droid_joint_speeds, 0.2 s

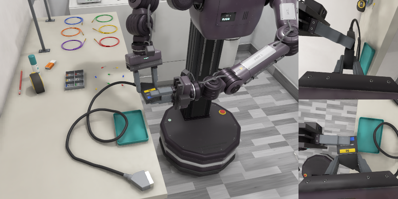R joints 19 122 -21 121 -57 21 109, 405 -434 946, 28 5 -96, 20 -98 1, 49. L joints 72 -17 -106 56 17 13 -5, 453 -422 936, 6 -100 1, -7 -2 -100, 22. Torso joints 621. Camera 1099 -570 1495, -74 15 -65, 20 98 0

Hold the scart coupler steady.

[0.01, 0.03, -0.10, -0.10, 0.09, 0.18, -0.60, 0.64, 0.00, 0.00, 0.00, 0.00, 0.00, 0.00, 0.00, 1.00, 0.000]
